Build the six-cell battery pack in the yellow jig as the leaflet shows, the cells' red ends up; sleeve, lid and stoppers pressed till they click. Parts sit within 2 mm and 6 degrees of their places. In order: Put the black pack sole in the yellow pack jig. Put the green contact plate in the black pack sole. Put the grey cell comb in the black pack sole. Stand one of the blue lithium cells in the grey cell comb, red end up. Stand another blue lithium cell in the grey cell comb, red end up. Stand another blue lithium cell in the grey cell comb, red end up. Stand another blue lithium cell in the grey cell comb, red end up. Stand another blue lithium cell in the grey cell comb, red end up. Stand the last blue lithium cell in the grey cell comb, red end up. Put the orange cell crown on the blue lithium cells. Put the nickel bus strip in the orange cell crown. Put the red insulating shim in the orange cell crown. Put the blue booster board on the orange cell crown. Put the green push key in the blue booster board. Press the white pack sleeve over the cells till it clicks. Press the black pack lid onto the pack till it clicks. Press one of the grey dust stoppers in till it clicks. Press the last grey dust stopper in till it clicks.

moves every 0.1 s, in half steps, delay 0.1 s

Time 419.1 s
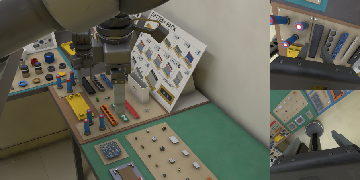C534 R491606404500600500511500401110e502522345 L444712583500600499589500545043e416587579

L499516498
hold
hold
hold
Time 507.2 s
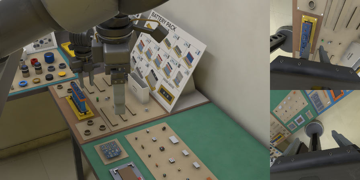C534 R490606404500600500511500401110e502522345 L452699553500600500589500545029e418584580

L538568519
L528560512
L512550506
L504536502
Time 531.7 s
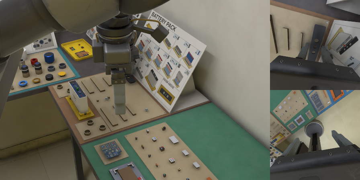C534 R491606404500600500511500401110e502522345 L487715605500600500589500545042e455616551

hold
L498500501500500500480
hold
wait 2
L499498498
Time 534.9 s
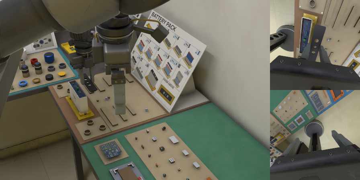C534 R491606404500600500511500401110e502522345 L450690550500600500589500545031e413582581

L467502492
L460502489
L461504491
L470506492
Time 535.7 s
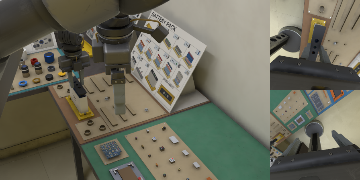C534 R490606404500600500511500401110e502522345 L440693547500600500589500545031e408581581

L500514500
L500514500
L500510500
hold
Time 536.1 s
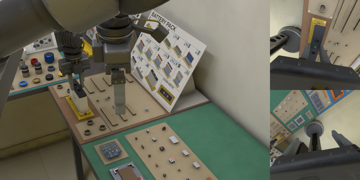C534 R490606404500600500511500401110e502522345 L440695547500600500589500545031e409582581

L500502500
hold
hold
hold
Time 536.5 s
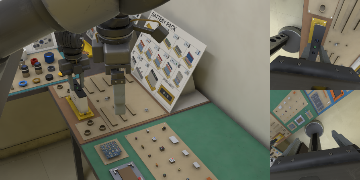C534 R490606404500600500511500401110e502522345 L440695547500600500589500545031e409582581

L500504500
L500508500
L500510500
L500512500
L500514500
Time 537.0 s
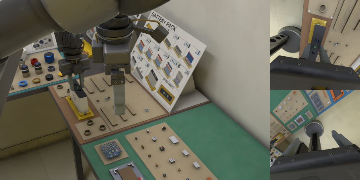C534 R490606403500600500511500401110e502522345 L440695547500600500589500545031e409582581

hold
L500514500
L500512500
L500506500
L500500500
L500496500
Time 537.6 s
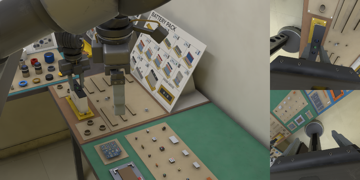C534 R490606404500600500511500401110e502522345 L440696547500600500589500545031e409582581

L500494500
L500492500
hold
hold
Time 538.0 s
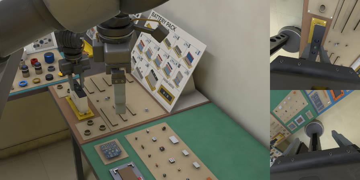C534 R491606404500600500511500401110e502522345 L440695548500600500589500545031e409582581

hold
hold
L500502500
L499506498
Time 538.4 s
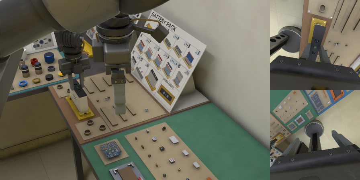C534 R491606404500600500511500401110e502522345 L440695548500600500589500545031e409582581

hold
hold
hold
L500502500500500500510
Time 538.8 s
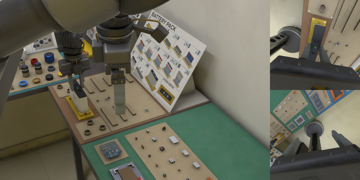C534 R490606404500600500511500401110e502522345 L440696547500600500589500545031e409582581

L500502500500500500508
hold
hold
L500498500
L500490500
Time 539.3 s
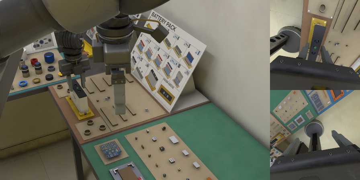C534 R490606404500600500511500401110e502522345 L440696547500600500589500545041e409582581

L503482500500502500500
L507482503500508500500
L513486505500516500500
L522492507500524500500
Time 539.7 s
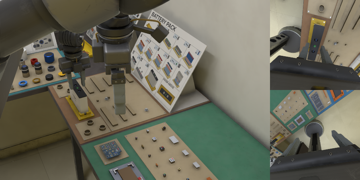C534 R490606404500600500511500401110e502522345 L441693548500600500591500542039e409581581

L527496510500530500500
L532498514500534500500
L535498515500538500500
L535504515500540500500
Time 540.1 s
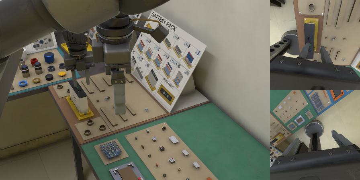C534 R490606404500600500511500401110e502522345 L446692550500600500597500522039e411582581

L535510515500540500500
L536522513500540500500e531514495
L538534515500540500500
L536540516500540500500
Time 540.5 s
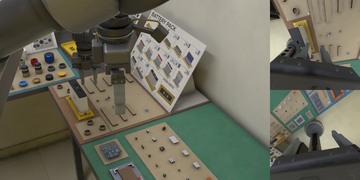C534 R490606404500600500511500401110e502522345 L453695553500600500600500494039e417585580

L533540516502540499500
L535540515502540499500
L534540513502540499500
L532538514500536500500
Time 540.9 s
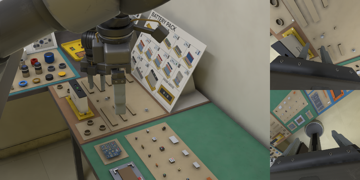C534 R490606404500600500511500401110e502522345 L461703556500600500594500467039e423590577

L528534512500532500500
L523528511500526500500
L516526506500520500500
L508528504
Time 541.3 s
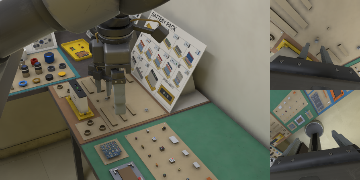C534 R491606404500600500511500401110e502522345 L466710559500600500585500448039e428595575

L503532500
L500526500502500499500
L502516499
L500506500
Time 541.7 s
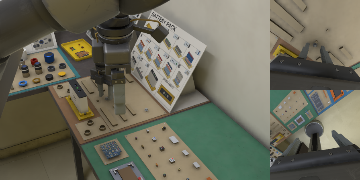C534 R490606404500600500511500401110e502522345 L467716559500600500584500446039e430598573

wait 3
L500500500
hold
hold
L500500500500500500462
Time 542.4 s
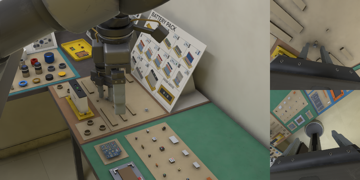C534 R490606404500600500511500401110e502522345 L467716559500600500584500446039e430598573

hold
hold
hold
hold
hold
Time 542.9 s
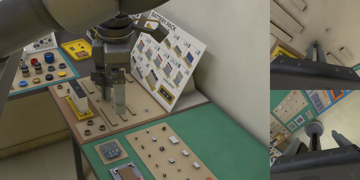C534 R490606404500600500511500401110e502522345 L467716559500600500584500446009e430598573

L499494498
L499486498
L496476498500496500500
L494468495500490500500
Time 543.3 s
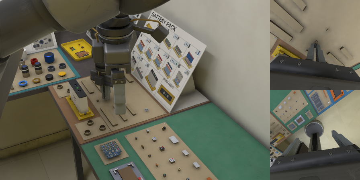C534 R491606404500600500511500401110e502522345 L467714559500600500584500446009e429597574

L487464489500482500500
L482464486500472500500
L477466482498466501500
L474464481498462501500
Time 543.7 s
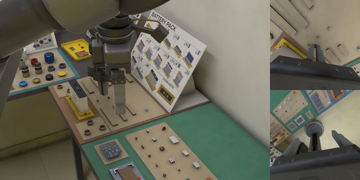C534 R490606404500600500511500401110e502522345 L464707557500600500591500459009e425593576

L473462480500462500500
L472462478500460500500
L472462478500460500500
L473462480498460501500
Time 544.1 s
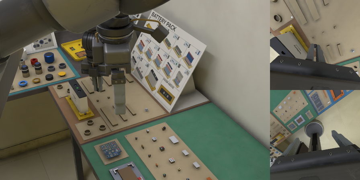C534 R490606404500600500511500401110e502522345 L459700552500600500599500485009e420588578

L473464480498462501500
L474468477500460500500
L472474478500460500500
L472482478500460500500
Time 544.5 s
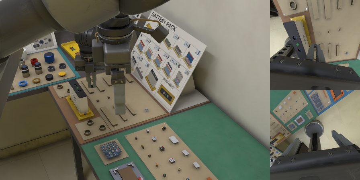C534 R490606404500600500511500401110e502522345 L453693548500600500599500513009e416585580

L474490481500464500500
L477492482498466501500
L482494486498472501500
L485496489500478500500
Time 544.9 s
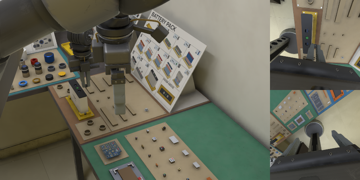C534 R490606404500600500511500401110e502522345 L448691545500600500593500537009e413584580

L490498493500486500500
L494498495500492500500
hold
hold
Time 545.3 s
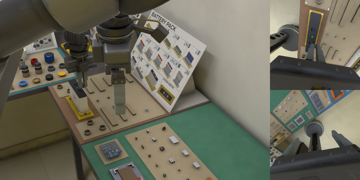C534 R490606404500600500511500401110e502522345 L447690543500600500589500545009e413584580

hold
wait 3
L493500497
L485502496
L482504496
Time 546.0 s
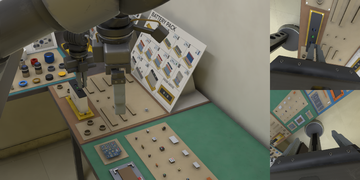C534 R491606404500600500511500401110e502522345 L445690543500600500589500545009e412583580

L484504494
L487506495
L490508497
L497514500e509502499
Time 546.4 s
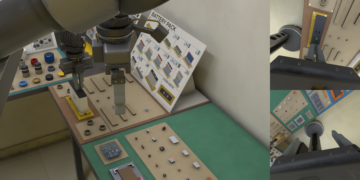C534 R490606404500600500511500401110e502522345 L443692542500600500589500545009e411583580

L500516500
L502512499
hold
hold
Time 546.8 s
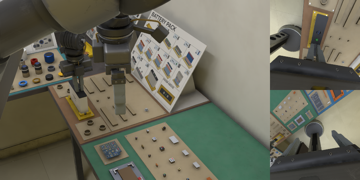C534 R491606404500600500511500401110e502522345 L443694542500600500589500545009e413584580

hold
L500504500
L500508500
L500510500
L500512500
L500514500
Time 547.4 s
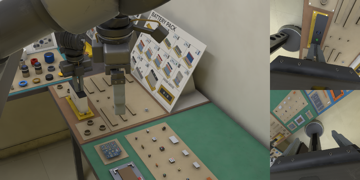C534 R490606403500600500511500401110e502522345 L443694542500600500589499545009e413584580

hold
hold
hold
L498506501
L498500501
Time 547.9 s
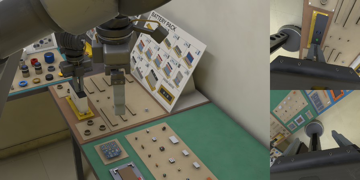C534 R490606403500600500511500401110e502522345 L443694542501600500589499545009e413584580

L498496501
L498494501
L500492500
L500494500
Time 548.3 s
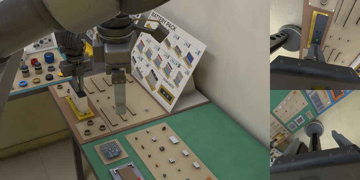C534 R491606404500600500511500401110e502522345 L443694542500600500589500545009e412584580

hold
hold
hold
L500502500
L499504498
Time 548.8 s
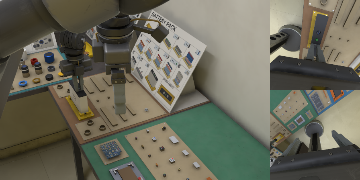C534 R491606404500600500511500401110e502522345 L443694542500600500589500545009e413584580

L499504498
hold
hold
hold
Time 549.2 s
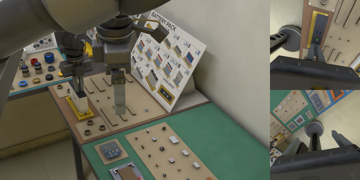C534 R490606404500600500511500401110e502522345 L443694542500600500589500545009e413584580

L498502501500498500512
hold
hold
hold
L502494499
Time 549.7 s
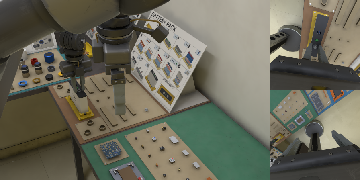C534 R490606404500600500511500401110e502522345 L443694542500600500589500546021e413584580

L504486499
L516480498
L533480498
L559492497
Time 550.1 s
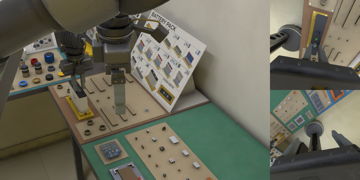C534 R490606404500600500511500401110e502522345 L445692542500600500589500546021e414584580

L581508497
L600524495
L610534496
L614538495
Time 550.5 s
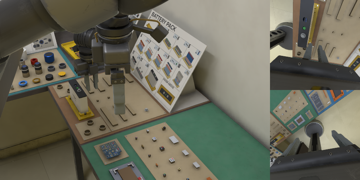C534 R490606404500600500511500401110e502522345 L461694541500600500589500546021e427591576

L614538495e590538461
L614540495
L614540495
L611538495
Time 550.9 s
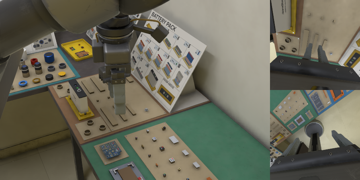C534 R490606404500600500511500401110e502522345 L484702541500600500589500546021e445599568

L605534496
L593532496
L571528496
L546528499
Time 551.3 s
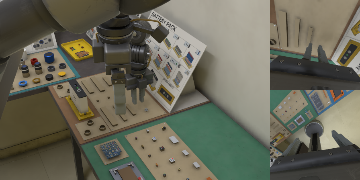C534 R491606404500600500511500401110e502522345 L504709540500600500589500546021e459604557

L523532501
L507532500
L500524500
L500512500
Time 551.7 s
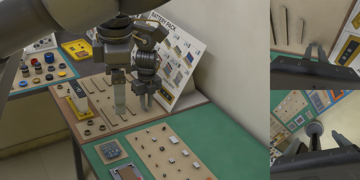C534 R490606404500600500511500401110e502522345 L508715540500600500589500546021e462608552

hold
hold
hold
hold
hold
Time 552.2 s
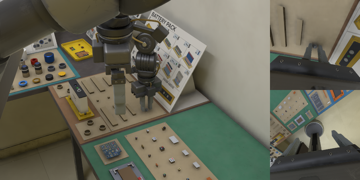C534 R490606404500600500511500401110e502522345 L508716540500600500589500546021e462609552

L500500500500500500480
hold
hold
hold
hold
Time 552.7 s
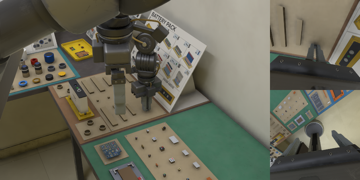C534 R490606404500600500511500401110e502522345 L508716540500600500589500546009e462609552

hold
L500496500
L497488500
L487480502
L470474506
L448472513e461472545
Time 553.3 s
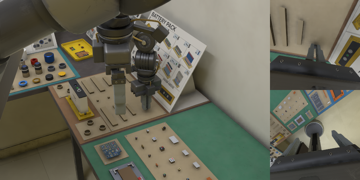C534 R491606404500600500511500401110e502522345 L507713540500600500589500546009e459606555

L427470518
L411468519
L400468522
L396466522
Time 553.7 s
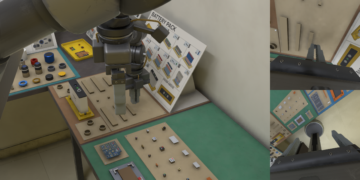C534 R491606404500600500511500401110e502522345 L492707543501600500589499546009e446600567

L395464521
L397464521
L396464522
L397464521
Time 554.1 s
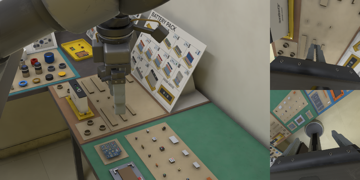C534 R490606404500600500511500401110e502522345 L471700548501600500589499546009e428592576

L396464522
L405468521
L413472520
L430478515
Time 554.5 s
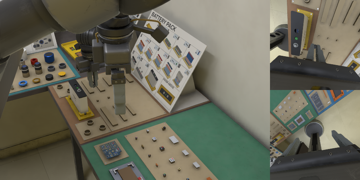C534 R490606404500600500511500401110e502522345 L451693552501600500589499546009e412582580

L446484511
L466490507
L479494505
L490498503
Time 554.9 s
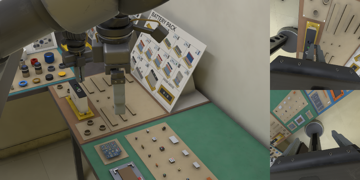C534 R490606404500600500511500401110e502522345 L442690554500600500589500546009e405577581

hold
hold
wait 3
L494500495
L487502492
